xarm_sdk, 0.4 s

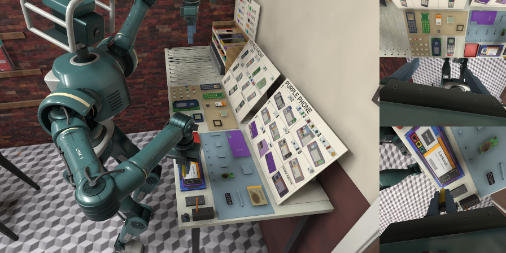R 397 -213 102, 0 0 -100, 99 -11 0, 13. L 381 263 401, 0 0 -100, 0 -100 0, 110. Base. Camera 488 -760 776, -9 75 -65, 99 11 -2
right.set_servo_cartesian([397.5, -213.5, 102.3, 180.0, 0.0, 83.9])
right.set_gripper_position(99)
left.set_servo_cartesian([381.3, 263.2, 400.9, 180.0, 0.0, 0.0])
left.set_gripper_position(850)
base.move(0.0, 0.0, 0.0)

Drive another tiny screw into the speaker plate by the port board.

right.set_servo_cartesian([398.0, -215.0, 104.5, 180.0, 0.0, 91.9])
right.set_gripper_position(0)
left.set_servo_cartesian([381.4, 263.3, 400.4, 180.0, 0.0, 0.0])
base.move(0.1, 0.0, 0.0)
